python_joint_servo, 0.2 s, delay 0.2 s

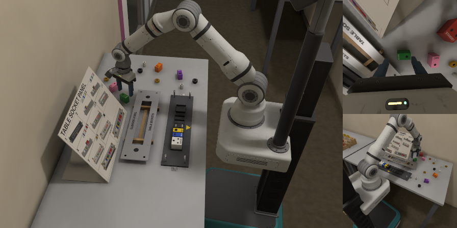R joints 7 42 91 0 47 -71, 647 -77 71, -1 0 -100, 90 -44 -1, 64. Torso joints 480. Base. Camera 179 1176 1145, 14 -72 -68, -98 -20 1
arm.servo_j([0.130, 0.739, 1.589, -0.002, 0.818, -1.246])
arm.gripper.move(0.064)
torso.move(0.480)
base.move(0.000, 0.000, 0.000)

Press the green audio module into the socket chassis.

arm.servo_j([0.139, 0.778, 1.544, 0.004, 0.819, -1.222])
